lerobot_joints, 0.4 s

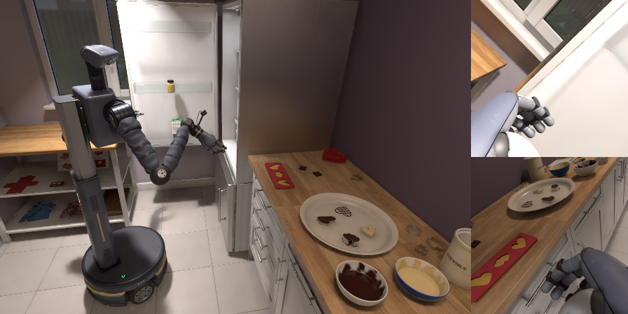R joints 9 41 -1 128 -6 -105 125, 495 -449 149, 76 -11 -64, -21 -97 -8, 65, tips 15 -12 123, 21 68 125, 4 67 125, -12 50 118, -25 51 106. L joints -34 23 15 138 -36 -55 150, 406 443 126, 98 5 -16, 7 -99 8, 57, tips 15 -11 125, 21 -83 125, 4 -83 125, -13 -83 122, -27 -85 109. Torso joints 768. Base. Camera -326 -1490 764, 59 67 -45, 76 -65 2
{"right_j1.pos": 8.6, "right_j2.pos": 40.6, "right_j3.pos": -0.5, "right_j4.pos": 128.5, "right_j5.pos": -6.5, "right_j6.pos": -105.3, "right_j7.pos": 124.9, "right_grip.pos": 67, "right_thumb_x.pos": 14.9, "right_thumb_y.pos": -12.2, "right_thumb_z.pos": 122.9, "right_index_x.pos": 21.2, "right_index_y.pos": 67.6, "right_index_z.pos": 124.9, "right_middle_x.pos": 4.1, "right_middle_y.pos": 67.4, "right_middle_z.pos": 125.1, "right_ring_x.pos": -12.0, "right_ring_y.pos": 50.0, "right_ring_z.pos": 118.4, "right_little_x.pos": -24.6, "right_little_y.pos": 50.5, "right_little_z.pos": 105.5, "left_j1.pos": -34.2, "left_j2.pos": 23.2, "left_j3.pos": 15.3, "left_j4.pos": 138.5, "left_j5.pos": -36.3, "left_j6.pos": -54.7, "left_j7.pos": 150.4, "left_grip.pos": 59, "left_thumb_x.pos": 14.9, "left_thumb_y.pos": -11.0, "left_thumb_z.pos": 124.6, "left_index_x.pos": 21.2, "left_index_y.pos": -83.0, "left_index_z.pos": 125.1, "left_middle_x.pos": 3.8, "left_middle_y.pos": -83.0, "left_middle_z.pos": 125.3, "left_ring_x.pos": -12.5, "left_ring_y.pos": -83.3, "left_ring_z.pos": 121.9, "left_little_x.pos": -27.4, "left_little_y.pos": -85.3, "left_little_z.pos": 109.3, "t1.pos": 768.0, "forward.pos": 0.0, "left.pos": 0.0, "turn_left.pos": 0.0}

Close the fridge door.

{"right_j1.pos": 8.6, "right_j2.pos": 40.6, "right_j3.pos": -0.6, "right_j4.pos": 128.5, "right_j5.pos": -6.5, "right_j6.pos": -105.4, "right_j7.pos": 124.9, "right_grip.pos": 68, "right_thumb_x.pos": 14.9, "right_thumb_y.pos": -12.3, "right_thumb_z.pos": 123.4, "right_index_x.pos": 21.2, "right_index_y.pos": 67.5, "right_index_z.pos": 124.9, "right_middle_x.pos": 4.1, "right_middle_y.pos": 67.4, "right_middle_z.pos": 125.1, "right_ring_x.pos": -12.0, "right_ring_y.pos": 50.0, "right_ring_z.pos": 118.4, "right_little_x.pos": -24.5, "right_little_y.pos": 50.4, "right_little_z.pos": 105.4, "left_j1.pos": -42.8, "left_j2.pos": 13.6, "left_j3.pos": 36.5, "left_j4.pos": 133.6, "left_j5.pos": -26.9, "left_j6.pos": -32.0, "left_j7.pos": 146.7, "left_grip.pos": 60, "left_thumb_x.pos": 14.6, "left_thumb_y.pos": -11.0, "left_thumb_z.pos": 124.5, "left_index_x.pos": 21.3, "left_index_y.pos": -83.1, "left_index_z.pos": 125.1, "left_middle_x.pos": 3.8, "left_middle_y.pos": -83.1, "left_middle_z.pos": 125.5, "left_ring_x.pos": -12.5, "left_ring_y.pos": -83.4, "left_ring_z.pos": 121.8, "left_little_x.pos": -27.7, "left_little_y.pos": -85.9, "left_little_z.pos": 109.5, "t1.pos": 767.7, "forward.pos": 0.0, "left.pos": 0.0, "turn_left.pos": 0.0}
